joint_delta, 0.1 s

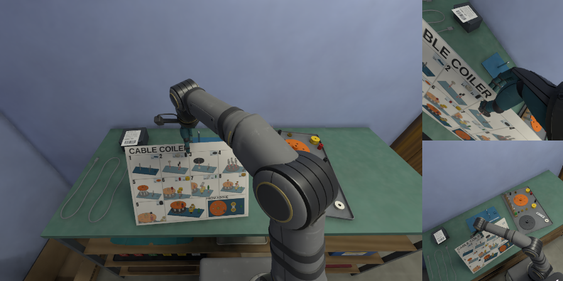R joints -15 17 19 79 -14 71 32, 453 228 252, -35 -3 -94, 94 7 -35, 33, tips 13 17 105, 18 62 105, 4 63 105. Torso joints 516. Base. Camera 23 158 675, 74 -1 -67, -2 -100 0

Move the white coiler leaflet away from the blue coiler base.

R500500500500500500500493t500504500i500495500m500496500 B500500500
